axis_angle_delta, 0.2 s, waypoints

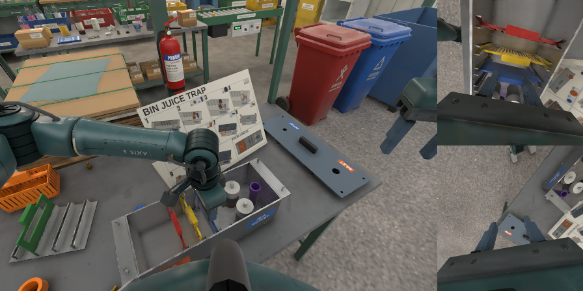R 381 -328 317, 0 0 -100, 17 99 0, 56. L 370 42 105, 1 0 -100, 86 51 0, 49. Base. Camera 111 3 572, 72 2 -69, 3 -100 0

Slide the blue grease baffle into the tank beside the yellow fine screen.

right position: 0.0 0.0 0.0
left position: 0.0 0.0 -0.2; rotation: 0.24 -0.01 0.97 0.1; gripper: 3.9
base: 0.0 0.0 0.0
